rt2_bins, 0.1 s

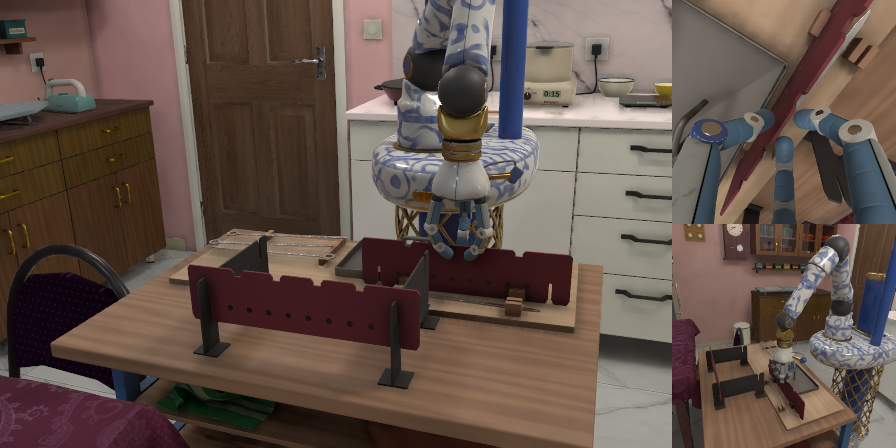R 443 146 94, 0 0 -100, 100 3 0, 22, tips 0 -19 147, 17 10 147, -16 10 147. Base. Camera 1452 349 482, -88 -36 -32, -37 93 -4

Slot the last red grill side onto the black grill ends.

0 129 128 125 128 128 128 215 128 128 128 128 128 128 128 128 128 128 128 128
